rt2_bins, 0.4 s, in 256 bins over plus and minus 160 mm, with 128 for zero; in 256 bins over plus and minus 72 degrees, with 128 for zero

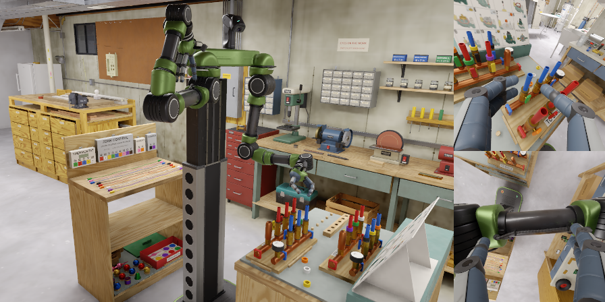R 144 -378 1643, 0 0 -100, 39 -92 0, 126, tips 0 -75 146, 12 74 147, -12 74 147. L 459 79 1116, 66 -63 -42, -63 -76 14, 35, tips 0 27 145, 12 -26 146, -12 -26 147. Base. Camera 1176 -1329 1733, -63 73 -27, 75 66 3

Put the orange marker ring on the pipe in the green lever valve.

0 128 128 128 128 128 128 0 128 128 128 128 128 128 128 128 128 128 128 128 128 128 128 183 128 128 128 128 128 128 128 128 128 125 111 111
